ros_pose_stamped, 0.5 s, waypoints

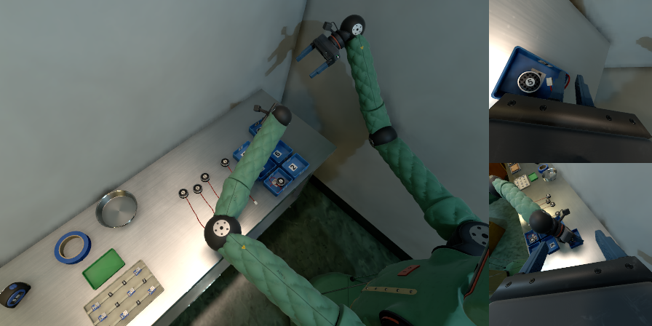R 910 -265 325, 18 79 -59, 98 -22 1, 90. L 957 -146 60, 58 -28 -76, 19 -86 46, 20. Camera 414 497 1041, 36 -36 -86, -62 -78 6
right_pose: {position: {x: 0.9104, y: -0.2646, z: 0.3255}, orientation: {x: -0.695, y: -0.558, z: -0.356, w: 0.282}}
right_gripper: {position: 0.0900}
left_pose: {position: {x: 0.9568, y: -0.1458, z: 0.0604}, orientation: {x: 0.924, y: 0.165, z: 0.278, w: 0.202}}
left_gripper: {position: 0.0199}

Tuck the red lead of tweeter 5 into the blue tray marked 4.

right_pose: {position: {x: 0.9109, y: -0.2649, z: 0.3250}, orientation: {x: -0.695, y: -0.558, z: -0.356, w: 0.282}}
left_pose: {position: {x: 0.9570, y: -0.1455, z: 0.0597}, orientation: {x: 0.924, y: 0.165, z: 0.279, w: 0.202}}
